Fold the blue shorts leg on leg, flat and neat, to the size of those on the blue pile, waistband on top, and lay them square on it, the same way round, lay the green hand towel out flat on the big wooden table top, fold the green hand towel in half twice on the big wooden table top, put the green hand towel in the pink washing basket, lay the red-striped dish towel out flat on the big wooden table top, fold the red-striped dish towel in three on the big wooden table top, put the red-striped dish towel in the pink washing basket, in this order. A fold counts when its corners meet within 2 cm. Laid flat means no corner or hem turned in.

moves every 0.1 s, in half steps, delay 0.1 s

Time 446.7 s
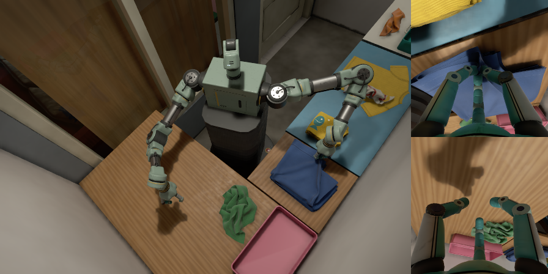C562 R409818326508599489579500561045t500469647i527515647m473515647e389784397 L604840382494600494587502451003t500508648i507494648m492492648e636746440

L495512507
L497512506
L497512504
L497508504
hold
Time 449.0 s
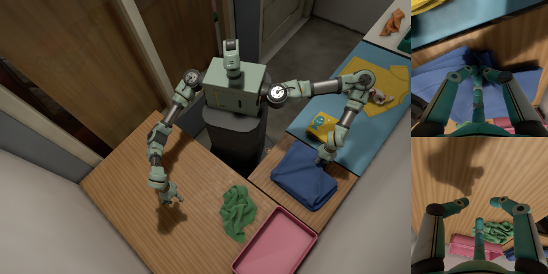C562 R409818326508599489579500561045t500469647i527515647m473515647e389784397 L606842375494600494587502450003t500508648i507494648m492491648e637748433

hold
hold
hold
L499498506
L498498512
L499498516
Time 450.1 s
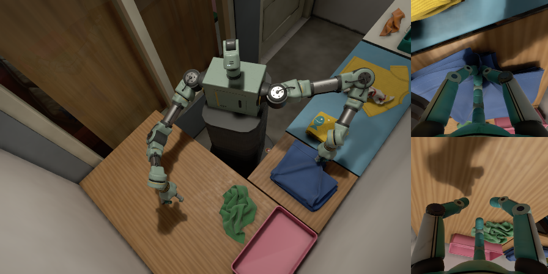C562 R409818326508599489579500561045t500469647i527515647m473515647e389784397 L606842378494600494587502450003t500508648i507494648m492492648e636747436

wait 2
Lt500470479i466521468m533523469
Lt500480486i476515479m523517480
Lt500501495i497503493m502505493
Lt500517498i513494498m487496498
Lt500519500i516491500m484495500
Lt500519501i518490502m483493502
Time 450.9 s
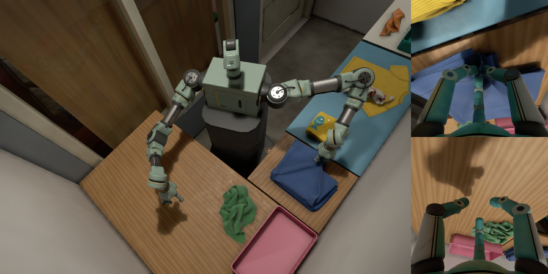C562 R409818326508599489579500561045t500469647i527515647m473515647e389784397 L606842378494600494587502450022t500521646i515491645m484490645e636747436

Lt500507500i509495501m491496501
Lt500501500m498499500
Lt500498500i501499500m501500500
L500496502
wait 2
L500496502i499500500
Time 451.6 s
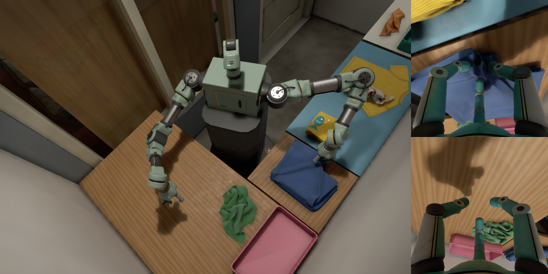C562 R409818326508599489579500561045t500469647i527515647m473515647e389784397 L606842378494600494587502450038t500527646i524486646m477487646e636747436

hold
L498494502i499501500
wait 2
L502490502
L504484503
L506474503
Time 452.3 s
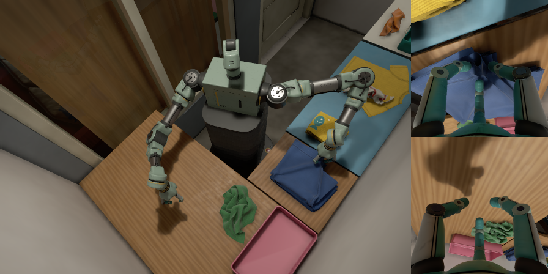C562 R409818326508599489579500561045t500469647i527515647m473515647e389784397 L606841378494600494587502450037t500527646i523487646m477487646e636747437

L506468503
L508468501
L510470500
L512474500497496504500
L514474502495494505500
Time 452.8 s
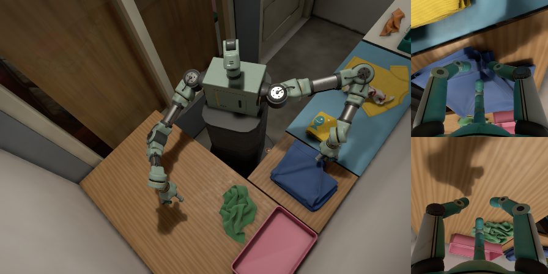C562 R409818326508599489579500561045t500469647i527515647m473515647e389784397 L608835378494600494587502450037t500527646i523487646m477487646e636744440

L514476500492492509500
L514478502490492509500
L516482501490492509500
L516484501493494507500
L514488500495494507500
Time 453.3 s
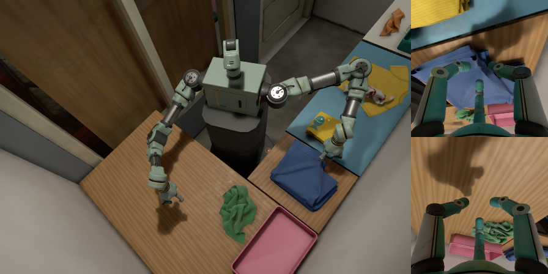C562 R409818326508599489579500561045t500469647i527515647m473515647e389784397 L611831378488599487589505455037t500527646i523487646m477487646e634744448

L510492502495496505500
L506494501
hold
hold
hold
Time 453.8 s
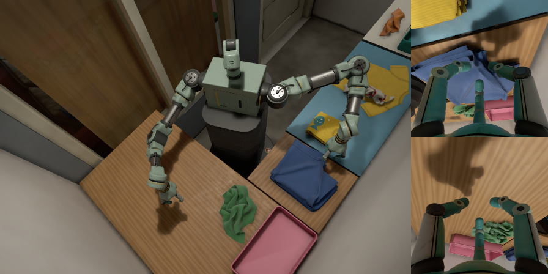C562 R409818326508599489579500561045t500469647i527515647m473515647e389784397 L613830377486598485590506457037t500527646i523487646m477487646e634744450

L497498506500498500500t500505500i504497500m495498500
L494498509t500513500i512493500m488493500
L489498514500498502500t500521500i519489500m482489500
L485496518500498502500t500525500i523487500m478487500
L482496521500496502500t500526500i524486500m476486500
L480498521500496502500t500524500i522487500m478487500
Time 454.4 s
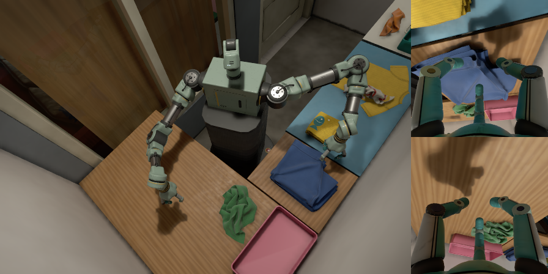C562 R409818326508599489579500561045t500469647i527515647m473515647e389784397 L611830379485598485591507459084t500551647i543475647m458475647e633744452

L480498523500494502500t500516500e496510522
L480498523e496510522
L480498523500494502500e496506522
L480500523498496502500
L482500521498496502500m499500500
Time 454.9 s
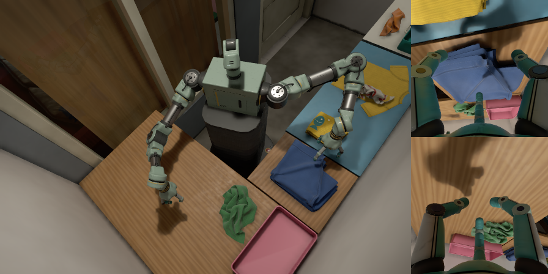C562 R409818326508599489579500561045t500469647i527515647m473515647e389784397 L607830384485597484592508462125t500571647i561465647m439465647e632745457

L482500521500496502500
L483500519500496502500
L483500519500494502500
L485500518500494502500
L485500518500496502500
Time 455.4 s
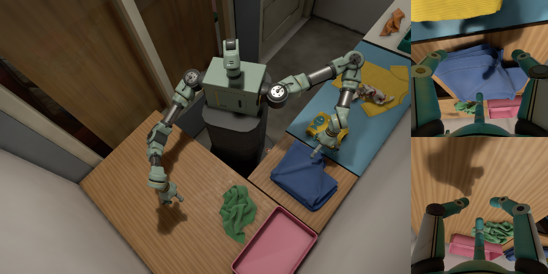C562 R409818326508599489579500561045t500469647i527515647m473515647e389784397 L603831388484597482593509465126t500571647i561465647m439465647e631745460

L485500518499496504500
L487500516499496504500
L487500514500494502500
L487502514500496502500
L487502514500496502500
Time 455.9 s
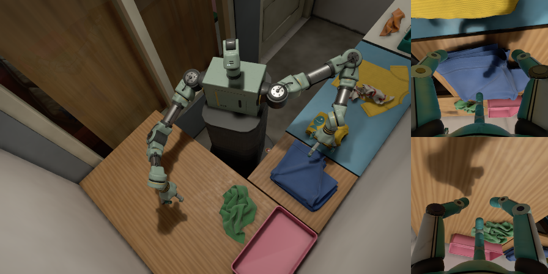C562 R409818326508599489579500561045t500469647i527515647m473515647e389784397 L600832391483597482594511469126t500571647i561465647m439465647e630746463

L492502513498496502500
L492502511498494502500
L492502511
L492502509500496502500
L493502507500496502500
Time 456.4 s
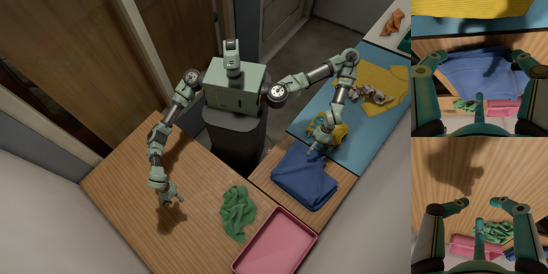C562 R409818326508599489579500561045t500469647i527515647m473515647e389784397 L598833393482596480595512472126t500571647i561465647m439465647e629747466

L495504507500496502500
L495506507500496502500
L495508507500496502500
L495510505500496502500
L495514505500496502500
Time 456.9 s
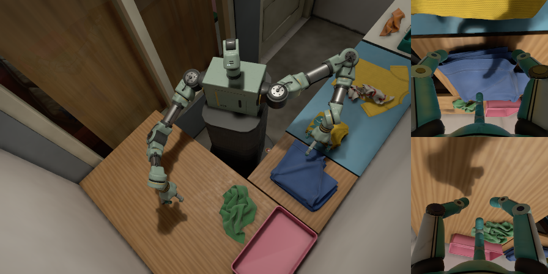C562 R409818326508599489579500561045t500469647i527515647m473515647e389784397 L597834394481596479596514475126t500571647i561465647m439465647e628749467

L497518506
L497520506500496500500
L497520506500496500500
L497522504500496500500
L495522503500496502500e506508489
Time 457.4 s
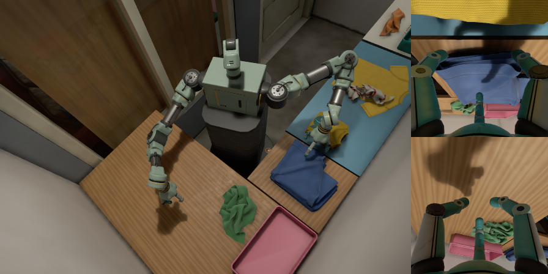C562 R409818326508599489579500561045t500469647i527515647m473515647e389784397 L597839394481596479596514478126t500571647i561465647m439465647e628753467

L497522504e507504485
L497518504e507500483
L499514504500498500500e506500489
L500508502e503506494
L498504502e503504492
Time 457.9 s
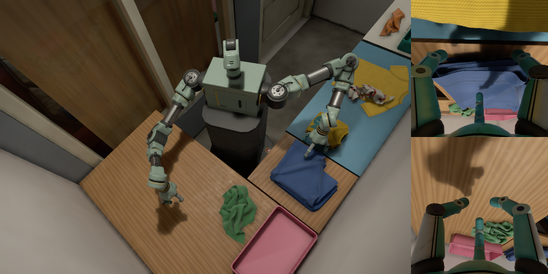C562 R409818326508599489579500561045t500469647i527515647m473515647e389783397 L596844395480596479597515479126t500571647i561465647m439465647e629753465

L496502497e504508489
L493498493
L492496488
L490496488
L490498488
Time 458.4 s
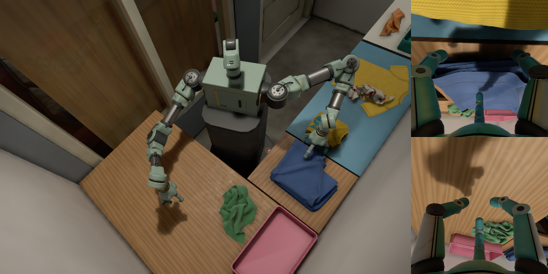C562 R409818326508599489579500561045t500469647i527515647m473515647e389784397 L596844393480596479597515480126t500571647i561465647m439465647e630754463

L490498488
L490498488
L489496490
L493496493
hold
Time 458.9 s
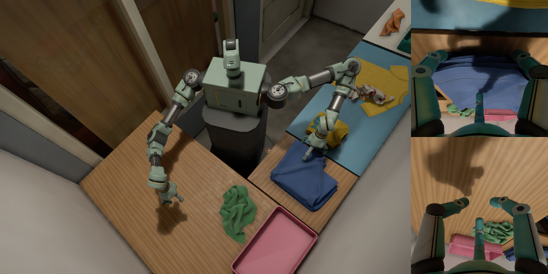C562 R409818326508599489579500561045t500469647i527515647m473515647e389784397 L593844390480596479597515480126t500571647i561465647m439465647e632756460

L498498500
hold
Lt500499500
hold
Lt500495500i496502500m503502500
L501494506t500488500i490506500m510506500
L507492509i490506500
L510486514t500492500i490506500m510506500
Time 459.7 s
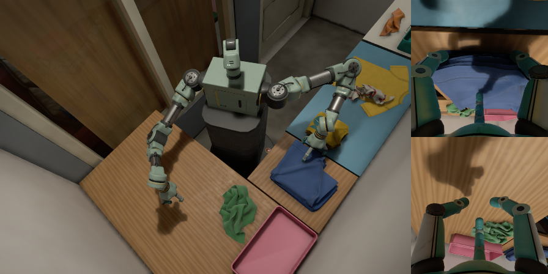C562 R409818326508599489579500561045t500469647i527515647m473515647e389784397 L593844390480596479597515480112t500564647i556468647m444468647e632756460

L512482514t500495500i490506500m510506500
L510474512t500496500i490506500m510506500
L507468507t500495500i490506500m510506500
L506460501t500493500i496502500m504502500
L507456497t500492500i496502500m504502500
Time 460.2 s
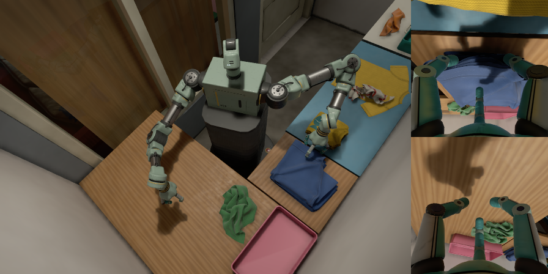C562 R409818326508599489579500561045t500469647i527515647m473515647e389784397 L596840392481596478597515480085t500555647i542476647m458476647e630751463

L509456495t500491500
L509458493t500497500i490506499m510506499
L508462491500504498500t500486497i475514493m525514493
L508464487500508498500t500496499i496502499m504502499
L507466483501512496500t500500501i507496501m492496501
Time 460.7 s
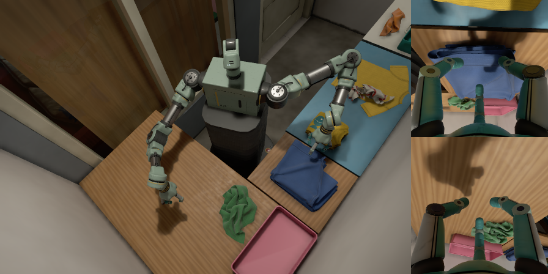C562 R409818326508599489579500561045t500469647i527515647m473515647e389784397 L598832390481596479597515479062t500545646i532482645m469482646e630746464

L508466479501512494500t500505501
L506470477501512494500
L506474477501510494500t500501500
L505480483501508496500m499499500
L502484486500506498500
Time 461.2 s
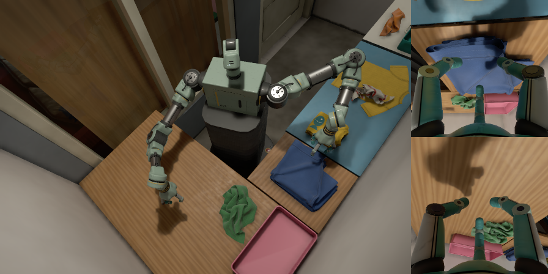C562 R409818326508599489579500561045t500469647i527515647m473515647e389784397 L599825385483597482595511470073t500545646i538478646m461478647e631741457

hold
hold
hold
B500500498
B504498489
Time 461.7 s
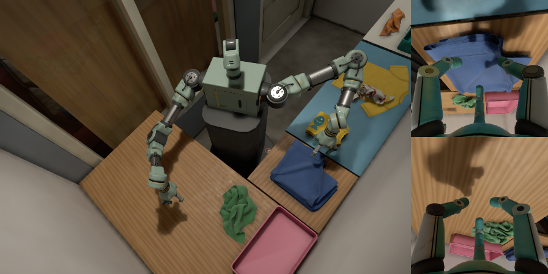C562 R409818326508599489579500561045t500469647i527515647m473515647e389784397 L600824383483597482594511469073t500545647i538478646m461478647e632741456

B511496472
B517493455
B520491447
B519491450
B514494463
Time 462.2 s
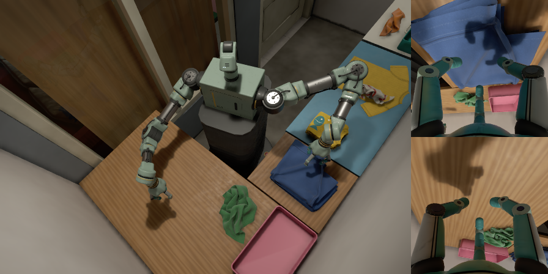C562 R387818333507599488587500550045t500469647i527515647m473515647e376784407 L584824365481597485589511457073t500545647i538478646m461478647e624741430

B507497482
hold
hold
L504498501500500500500
L496498497
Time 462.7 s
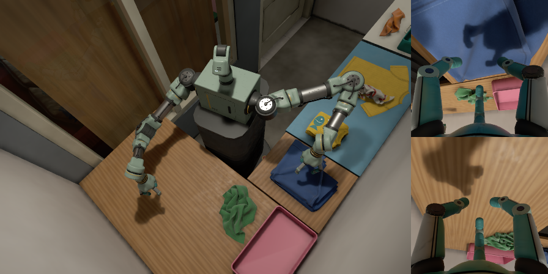C562 R380818337506599487589501546045t500469647i527515647m473515647e373784410 L578824360480597485587511453073t500545647i538478646m461478647e622740426

hold
hold
hold
hold
hold
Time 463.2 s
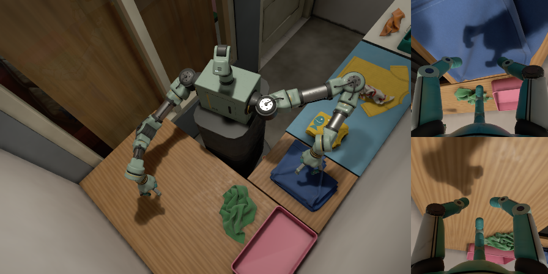C562 R380818336506599488589500546045t500469647i527515647m473515647e373784410 L578824359480597486587511453073t500545647i538478646m461478647e622740425

hold
hold
R505498505 L491492492500504498500t500496500i497502500m504502500
R515498507500502498500 L480484485501508496500t500488500i490506500m510506500
R527500509 L467476468501514494500t500488500i490506500m510506500
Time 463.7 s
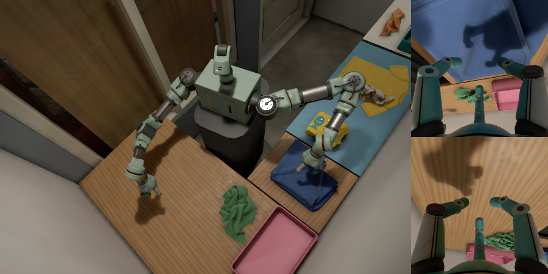C562 R380818337506599488589500546045t500469647i527515647m473515647e373784410 L577823359481597486587510452070t500543647i537479646m463479647e622740423

R537502510501504496500 L455468456502518490500t500488500i490506500m510506500
R547502512501504494500 L445462442502522488500t500497499i497502499m504502499
R553504513501506492500 L436460434502526486500t500488496i486508495m515508495
R557504512501506492500 L431462429502528486500t500496500i496502500m504502500
R559504512501506492500 L429468429502528486500
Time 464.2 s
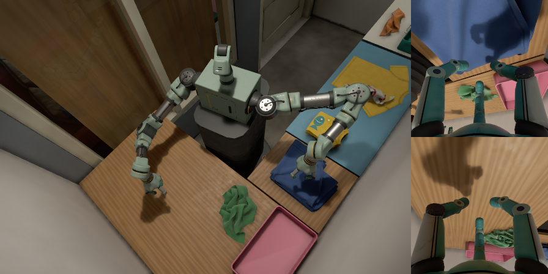C562 R390819338509599488590497543045t500469647i527515647m473515647e373785411 L567816347487599490579505439036t500527645i523487644m478487644e622740399

R561502510501504494500 L427474429502528486500t500499500i497501500m503502500
R561502510501504494500 L427482429502530486500t500487495i484509493m517510492
R559504508499504494500 L424490432500532488500t500497499i496502499m504502499
R558504506499504494500 L420496436500534490500t500504502i505497503m495497503
R556504503499504496500e520518487 L415498439498536489500m489494505
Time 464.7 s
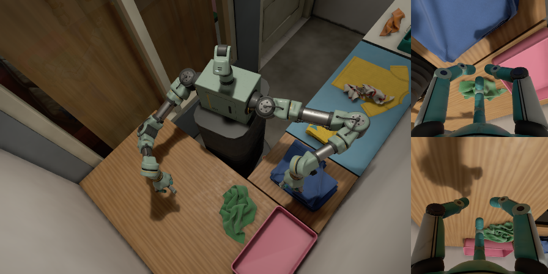C562 R403820340513598488592493540045t500469647i527515647m473515647e375787410 L551813331495600494563498423018t500520644i514492643m487492643e612750369

R557504501498504498500 L410500442498538489500
R557504501496504497500 L406502446498538488500e408566385
R557504499497504495500 L403502449498538488500i501500500
R557504499 L401502451498538488500
R559506500499504496500 L401504451498540489500
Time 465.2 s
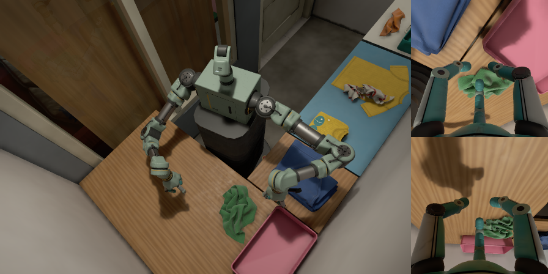C562 R416822339515598486593491537045t500469647i527515647m473515647e379790407 L531813318502600494539494408037t500527647i523487647m477487647e593763345

R561506500 L403506451498538489500
R563506500499504496500 L407506450498538489500
R565506499 L412506447498538489500
R567510501497504495500e538522480 L418508444498538489500
R573512502e542524479 L425512439498534489500
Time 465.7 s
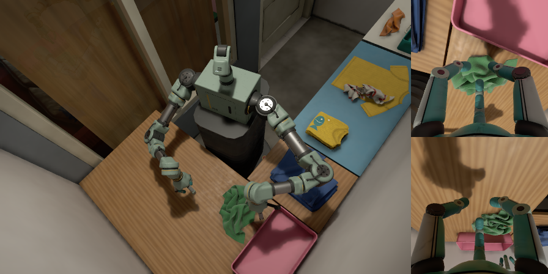C562 R429824338517597485593489535045t500469647i527515647m473515647e385792403 L511815306508599492510491401037t500527647i523487647m477487647e571765331

R577516503496504497500e546526479 L431520438498530489500
R584518504498504498500e548524478 L434532436497528491500
R586522504498504498500e552526478 L437544439497526491500
R584526506e554528481 L443550444497522493500e420510480
R578524507500502498500e551526484 L451548451495520493500e427506486
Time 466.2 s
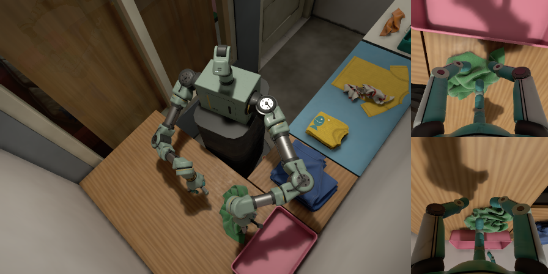C562 R447828338518597483594488532045t500469647i527515647m473515647e395797399 L496822292514598489487491401037t500527647i523487647m477487647e552767325

R561518508500502498500 L462538461495516495500
R545512508 L472528475496512497500
R525508506 L484516487
R511502504498502500500
R502498502
